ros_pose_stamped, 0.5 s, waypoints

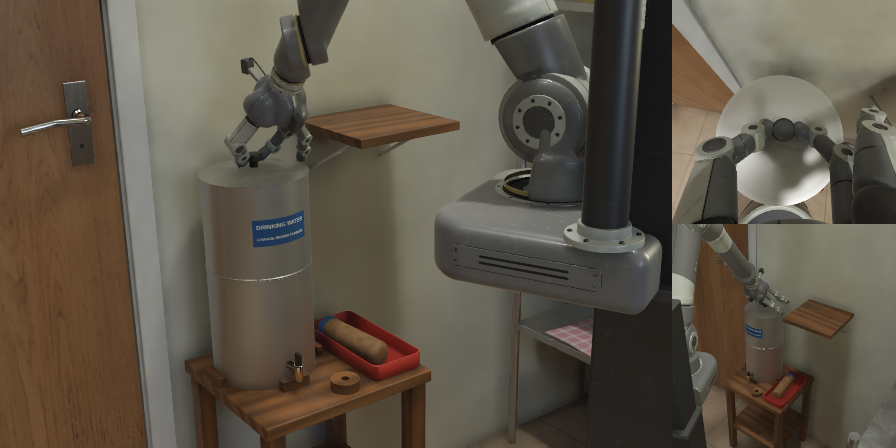R 677 -153 933, 57 -20 -80, -27 -96 5, 24, tips 0 -25 175, 30 106 172, 0 22 177, -30 95 176. Base. Camera -351 1169 1356, 51 -80 -32, -84 -53 -3
pose: {position: {x: 0.6773, y: -0.1527, z: 0.9332}, orientation: {x: 0.940, y: -0.122, z: 0.312, w: 0.064}}
gripper: {position: 0.0239}
thumb: {thumb_x: 0.0000, thumb_y: -0.0254, thumb_z: 0.1754}
index: {index_x: 0.0303, index_y: 0.1056, index_z: 0.1718}
middle: {middle_x: 0.0000, middle_y: 0.0218, middle_z: 0.1774}
ring: {ring_x: -0.0303, ring_y: 0.0949, ring_z: 0.1759}
base: {forward: 0.0000, left: 0.0000, turn_left: 0.000}

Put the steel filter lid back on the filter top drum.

pose: {position: {x: 0.6760, y: -0.1523, z: 0.9363}, orientation: {x: 0.940, y: -0.122, z: 0.311, w: 0.064}}
gripper: {position: 0.0287}
thumb: {thumb_x: 0.0000, thumb_y: -0.0291, thumb_z: 0.1756}
index: {index_x: 0.0303, index_y: 0.1066, index_z: 0.1718}
middle: {middle_x: 0.0000, middle_y: 0.0245, middle_z: 0.1777}
ring: {ring_x: -0.0303, ring_y: 0.0945, ring_z: 0.1761}
